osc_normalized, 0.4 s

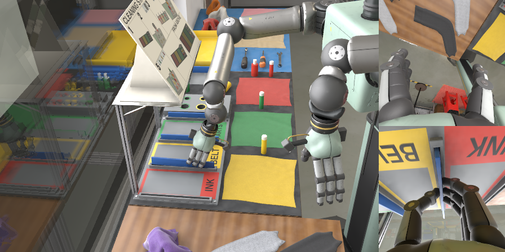R 606 -95 50, 35 -10 -93, 30 95 1, 0, tips 0 -10 144, 23 7 146, 0 7 147, -23 7 146. L 380 412 375, 0 0 -100, 0 -100 0, 126, tips 0 76 145, 23 -74 147, 0 -74 147, -23 -74 147. Base. Camera 765 1135 1097, -10 -81 -58, -98 17 -7

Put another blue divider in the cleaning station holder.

[0.004, -0.004, -0.021, 0.015, 0.055, 0.000, 1.00, 0.000, 0.000, 0.000, 0.000, 0.000, 0.000, 0.000, 0.000, 0.000, 0.000, 0.000, 0.000, 0.000, 0.000, 0.000, 0.000, 0.000, 0.000, -1.00, 0.000, 0.000, 0.000, 0.000, 0.000, 0.000, 0.000, 0.000, 0.000, 0.000, 0.000, 0.000, 0.000, 0.000, 0.000]
